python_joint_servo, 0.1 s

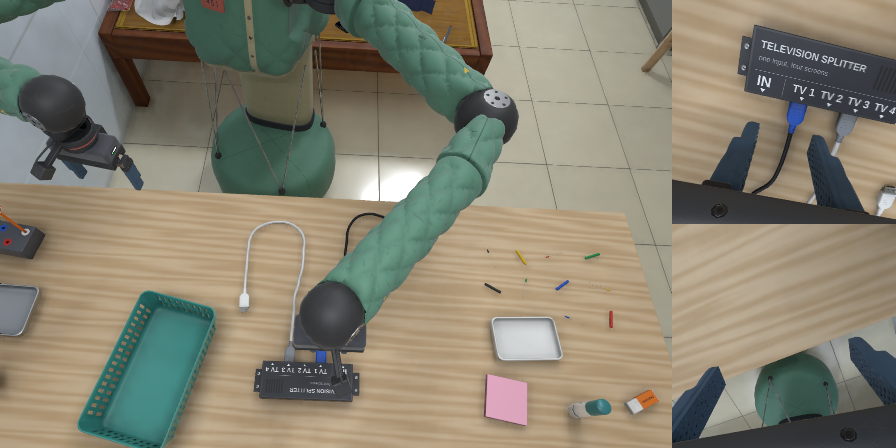R joints 95 38 -82 112 98 -99 75, 690 -80 123, 0 0 -100, 0 -100 0, 110. L joints 94 49 -86 78 90 -97 -141, 913 418 81, -1 1 -100, 17 -99 -1, 44. Torso joints 460. Camera 1077 432 869, -46 -6 -89, -20 98 4
right.servo_j([1.659, 0.665, -1.425, 1.960, 1.702, -1.726, 1.310])
right.gripper.move(0.110)
left.servo_j([1.634, 0.853, -1.500, 1.361, 1.579, -1.696, -2.466])
left.gripper.move(0.044)
torso.move(0.460)

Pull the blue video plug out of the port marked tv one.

right.servo_j([1.660, 0.665, -1.425, 1.961, 1.705, -1.728, 1.311])
left.servo_j([1.612, 0.834, -1.500, 1.333, 1.561, -1.669, -2.479])
